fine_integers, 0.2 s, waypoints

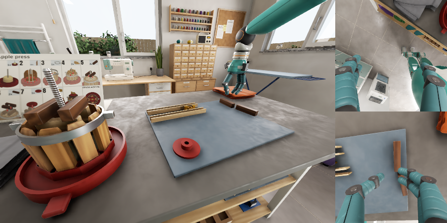R 368 -671 916, 0 0 -100, -43 -90 -1, 30, tips 0 -24 146, 12 23 146, -12 23 146. L 275 391 1180, 0 0 -100, 0 -100 0, 126, tips 0 75 145, 12 -74 147, -12 -74 147. Base. Head -42 26. Camera 176 -62 1071, 67 -61 -44, -67 -74 0
36780,-67106,91558,-30597,6912,-44,2954,0,-2389,14584,1152,2286,14621,-1151,2264,14603,27537,39145,118042,-31377,-15,-20,12610,0,7514,14544,1151,-7402,14656,-1151,-7403,14656,0,0,0,-7384,4521

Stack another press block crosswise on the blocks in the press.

36428,-68940,90155,-30592,7107,-129,2948,0,-2346,14513,1151,2318,14626,-1151,2301,14613,27534,39161,118079,-31373,-15,-17,12610,0,7514,14545,1151,-7402,14656,-1151,-7403,14656,1,12,-2,-7367,4523
